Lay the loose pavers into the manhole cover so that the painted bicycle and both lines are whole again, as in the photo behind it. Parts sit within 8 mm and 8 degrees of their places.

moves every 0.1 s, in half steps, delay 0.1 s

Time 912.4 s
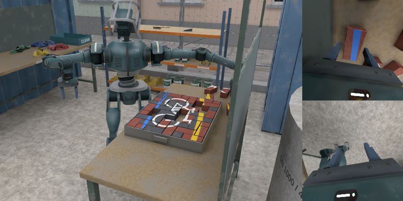C524 R375661618500600500400500492068e330620677 L653690683500600500411500547068e591620722

hold
hold
L500500500500500500473
hold
hold
hold
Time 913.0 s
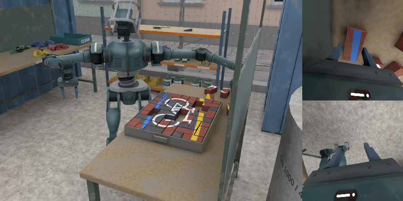C524 R375661618500600500400500492068e330620677 L653691683500600500411500546055e591620722

hold
hold
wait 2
L500466500
L496428499
L482396492
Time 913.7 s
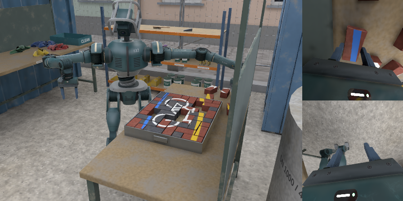C524 R375661618500600500400500492068e330620677 L653687683500600501412499547052e591620723

L463386484
L431410469e496498544
L402444457e494502546
L384472451498498500500e495502540
L377488448e498500527
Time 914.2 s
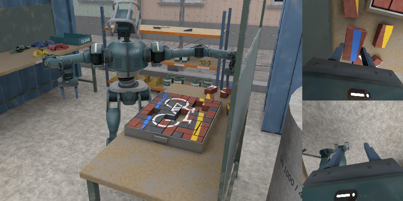C524 R375661618500600500400500492068e330620677 L637665676501600500411501546052e590618733

L375496447e499500513
L375498447e502500498
L375498447500498502500e503502487
L375498447
L375498447
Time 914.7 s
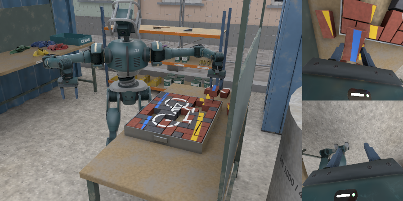C524 R375661618500600500400500492068e330620677 L605665662501600500411501545052e590618736

L375498447498500502500
L375498447
L375498447500498502500
L375498449
L377498448
